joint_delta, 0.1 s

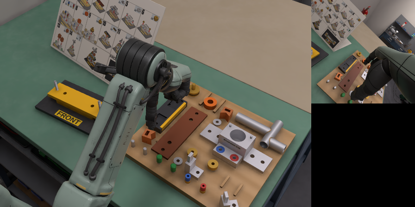R joints 11 9 124 2 -96 -4, 573 -70 190, 0 -2 -100, 99 -11 0, 68, tips 20 -5 149, 20 113 150, 8 52 90, -14 48 80. Torso joints 778. Base. Camera 15 -265 819, 64 25 -73, 36 -93 -1

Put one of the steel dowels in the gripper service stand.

R490493498494510488487t500510500i500490500m500500500r500500500 B500500500
